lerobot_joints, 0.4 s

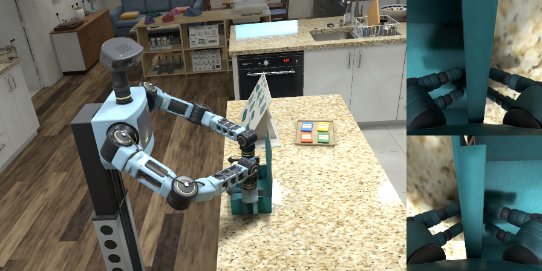R joints 55 24 -71 74 59 -85 -43, 519 -119 914, 0 0 -100, 0 100 0, 32, tips 19 -24 109, 19 24 109, -19 25 109, -19 -25 109. L joints 53 23 -67 74 56 -86 -45, 520 120 913, 0 0 -100, 0 100 0, 33, tips 19 24 109, 19 -24 109, -19 -24 109, -19 24 109. Torso joints 830. Base. Camera 529 -1412 1969, -11 88 -46, 99 7 -10
{"right_j1.pos": 55.5, "right_j2.pos": 23.7, "right_j3.pos": -71.0, "right_j4.pos": 74.3, "right_j5.pos": 58.7, "right_j6.pos": -84.6, "right_j7.pos": -43.3, "right_grip.pos": 29, "right_thumb_x.pos": 18.6, "right_thumb_y.pos": -24.4, "right_thumb_z.pos": 109.0, "right_index_x.pos": 18.6, "right_index_y.pos": 24.2, "right_index_z.pos": 108.9, "right_middle_x.pos": -18.6, "right_middle_y.pos": 24.6, "right_middle_z.pos": 108.8, "right_ring_x.pos": -18.6, "right_ring_y.pos": -24.8, "right_ring_z.pos": 109.3, "left_j1.pos": 53.3, "left_j2.pos": 22.8, "left_j3.pos": -67.3, "left_j4.pos": 73.9, "left_j5.pos": 56.0, "left_j6.pos": -86.3, "left_j7.pos": -44.6, "left_grip.pos": 29, "left_thumb_x.pos": 18.6, "left_thumb_y.pos": 24.5, "left_thumb_z.pos": 108.7, "left_index_x.pos": 18.6, "left_index_y.pos": -24.3, "left_index_z.pos": 109.1, "left_middle_x.pos": -18.6, "left_middle_y.pos": -23.9, "left_middle_z.pos": 108.5, "left_ring_x.pos": -18.6, "left_ring_y.pos": 24.2, "left_ring_z.pos": 109.3, "t1.pos": 830.1, "forward.pos": 0.0, "left.pos": 0.0, "turn_left.pos": 0.0}

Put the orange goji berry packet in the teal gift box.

{"right_j1.pos": 60.0, "right_j2.pos": 26.3, "right_j3.pos": -67.5, "right_j4.pos": 81.9, "right_j5.pos": 62.1, "right_j6.pos": -93.3, "right_j7.pos": -40.6, "right_grip.pos": 29, "right_thumb_x.pos": 18.6, "right_thumb_y.pos": -24.4, "right_thumb_z.pos": 109.0, "right_index_x.pos": 18.6, "right_index_y.pos": 24.2, "right_index_z.pos": 109.0, "right_middle_x.pos": -18.6, "right_middle_y.pos": 24.5, "right_middle_z.pos": 108.7, "right_ring_x.pos": -18.6, "right_ring_y.pos": -24.7, "right_ring_z.pos": 109.5, "left_j1.pos": 57.6, "left_j2.pos": 25.4, "left_j3.pos": -63.9, "left_j4.pos": 81.8, "left_j5.pos": 59.4, "left_j6.pos": -95.2, "left_j7.pos": -41.7, "left_grip.pos": 29, "left_thumb_x.pos": 18.6, "left_thumb_y.pos": 24.4, "left_thumb_z.pos": 108.7, "left_index_x.pos": 18.6, "left_index_y.pos": -24.2, "left_index_z.pos": 108.9, "left_middle_x.pos": -18.6, "left_middle_y.pos": -23.8, "left_middle_z.pos": 109.5, "left_ring_x.pos": -18.6, "left_ring_y.pos": 24.0, "left_ring_z.pos": 109.5, "t1.pos": 830.1, "forward.pos": -0.2, "left.pos": 0.0, "turn_left.pos": 0.0}
